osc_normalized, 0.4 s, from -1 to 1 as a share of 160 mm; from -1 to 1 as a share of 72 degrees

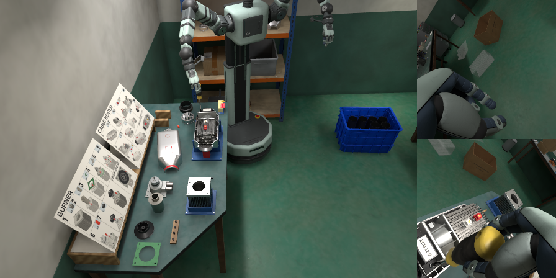R 476 -532 1105, -3 9 -100, 99 -15 -5, 24, tips 13 19 104, 20 57 105, 6 54 104, -8 36 47. L 453 329 1151, -1 1 -100, -95 30 1, 5, tips 13 -26 104, 13 -52 106, 5 -36 63, -9 -34 56. Base. Camera 1854 -951 2060, -70 23 -68, 38 92 -7

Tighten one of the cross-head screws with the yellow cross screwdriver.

[-0.039, 0.018, 0.006, 0.000, 0.001, -0.691, 0.77, 0.000, 0.000, 0.000, 0.000, 0.000, 0.000, 0.000, 0.000, 0.000, 0.000, 0.000, 0.000, 0.002, 0.002, -0.001, 0.000, 0.000, 0.000, 0.87, 0.000, 0.000, 0.000, 0.000, 0.000, 0.000, 0.000, 0.000, 0.000, 0.000, 0.000, 0.000, 0.000, 0.000, 0.000]
